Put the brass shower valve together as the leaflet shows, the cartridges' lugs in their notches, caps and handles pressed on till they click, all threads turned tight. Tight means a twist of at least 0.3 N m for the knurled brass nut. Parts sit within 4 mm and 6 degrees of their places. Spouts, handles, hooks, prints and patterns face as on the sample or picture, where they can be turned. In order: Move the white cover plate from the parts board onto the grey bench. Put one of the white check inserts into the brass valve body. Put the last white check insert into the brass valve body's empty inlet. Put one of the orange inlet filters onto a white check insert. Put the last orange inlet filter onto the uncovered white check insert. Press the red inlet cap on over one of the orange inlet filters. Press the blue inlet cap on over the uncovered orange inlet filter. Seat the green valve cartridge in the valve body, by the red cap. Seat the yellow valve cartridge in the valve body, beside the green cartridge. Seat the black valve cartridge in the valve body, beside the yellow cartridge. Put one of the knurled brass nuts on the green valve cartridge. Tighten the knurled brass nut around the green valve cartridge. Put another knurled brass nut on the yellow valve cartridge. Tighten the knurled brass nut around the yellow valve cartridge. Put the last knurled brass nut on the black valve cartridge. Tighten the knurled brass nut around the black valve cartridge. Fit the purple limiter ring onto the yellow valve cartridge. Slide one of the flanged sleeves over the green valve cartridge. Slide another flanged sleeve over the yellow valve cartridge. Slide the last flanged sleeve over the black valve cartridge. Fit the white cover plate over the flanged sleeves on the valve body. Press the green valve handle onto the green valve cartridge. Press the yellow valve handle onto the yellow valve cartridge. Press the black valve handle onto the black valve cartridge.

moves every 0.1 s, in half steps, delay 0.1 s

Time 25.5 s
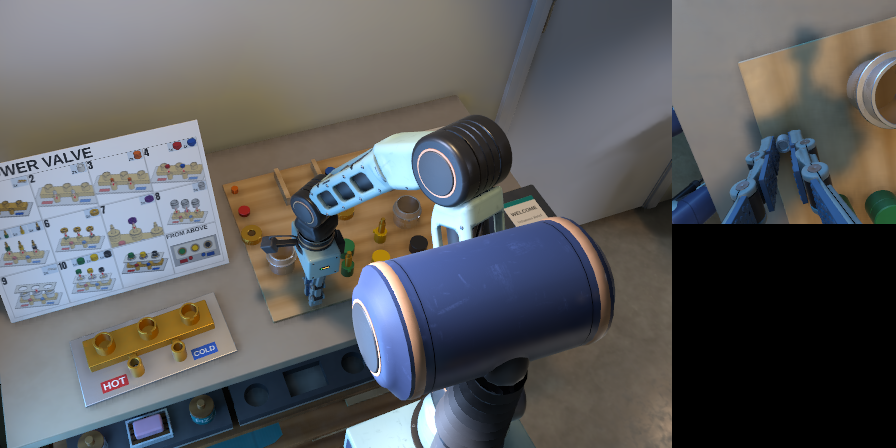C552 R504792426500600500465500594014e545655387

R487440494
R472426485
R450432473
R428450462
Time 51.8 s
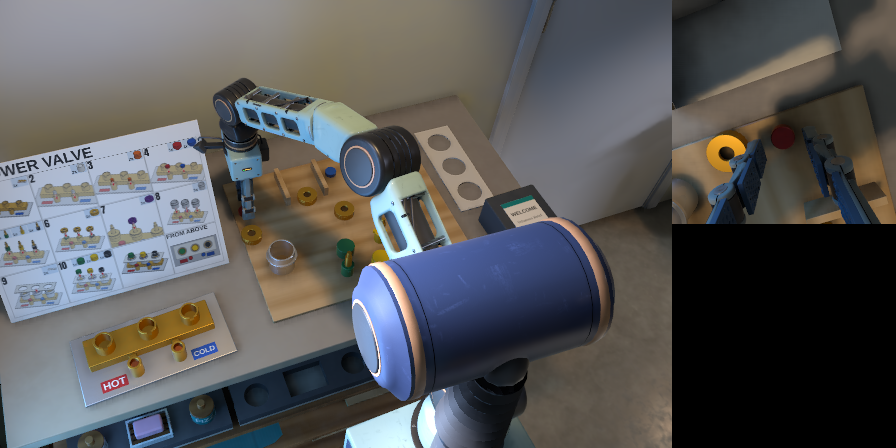C552 R468789478500600500472500596042e525691418

R500506500
hold
R500500500502500499472
hold
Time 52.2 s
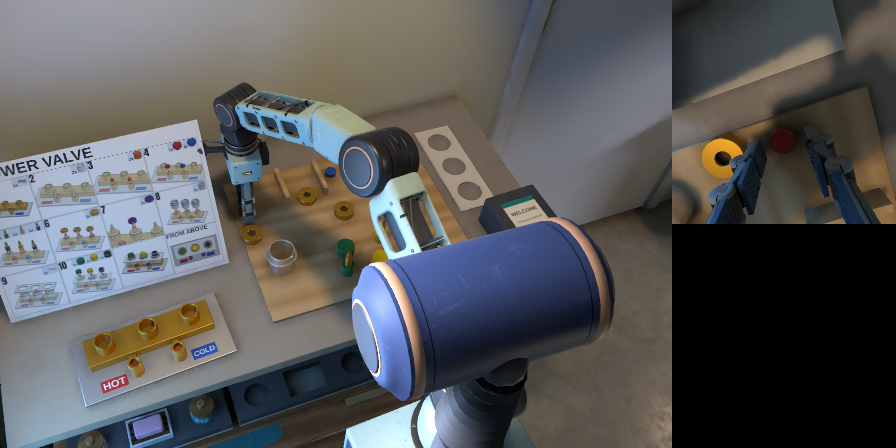C552 R468791478500600500472500596042e525691419

hold
hold
hold
hold
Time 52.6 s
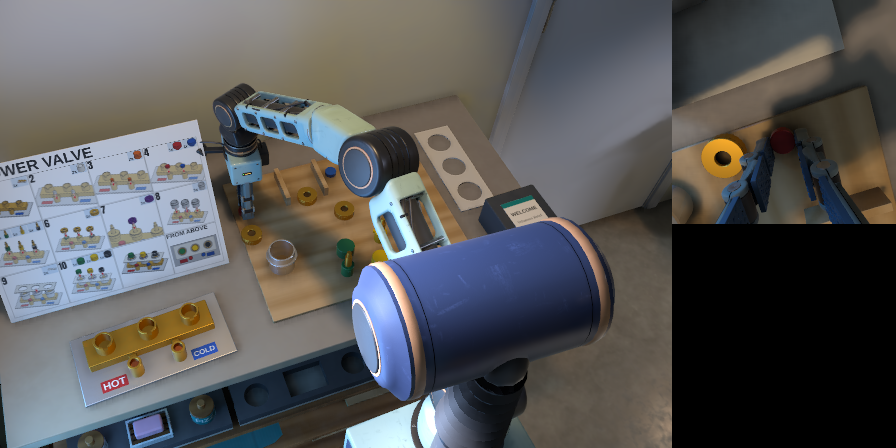C552 R468791478500600501472499596024e525691418

hold
hold
R500486500
R499466498
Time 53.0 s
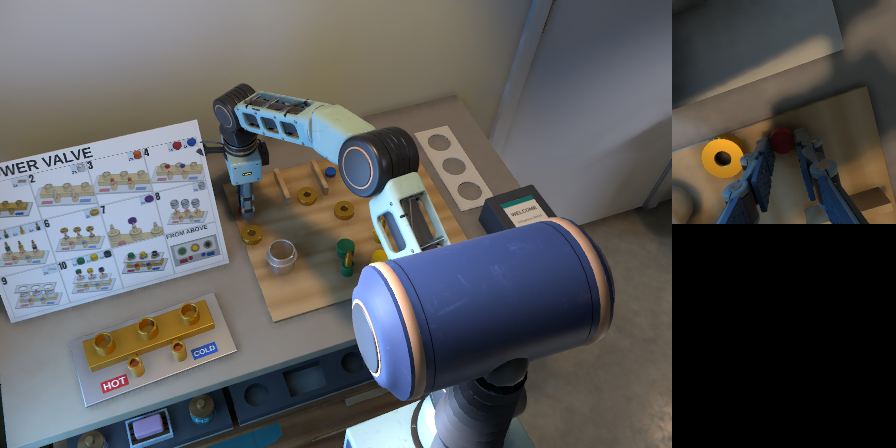C552 R468791478500600501472499596023e525691418

R500438485
R499422466
R497432439
R496452415
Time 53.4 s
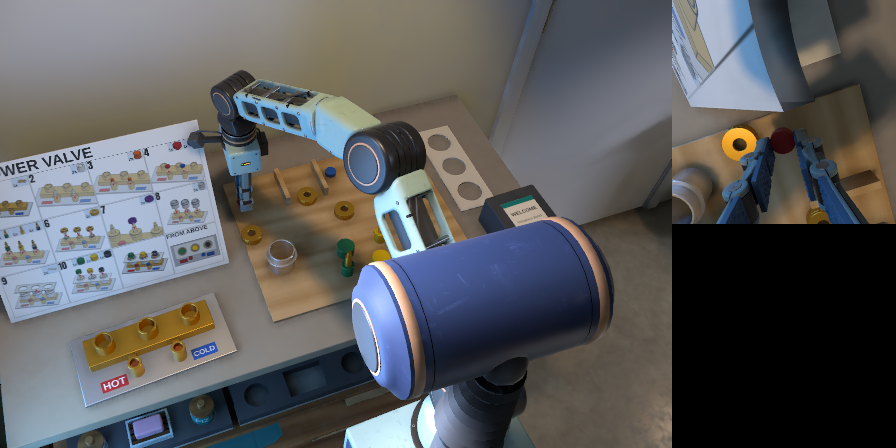C552 R468779475500600501472499596023e527684414

R494472401
R495484396
R494490395
R491492393
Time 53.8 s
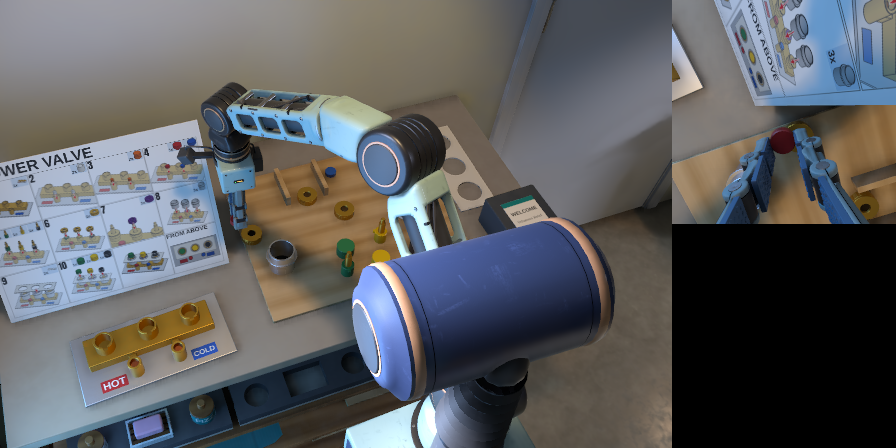C552 R466772455500600502472498596023e530670403

R482494393
R474496398
R465498402
R456498403
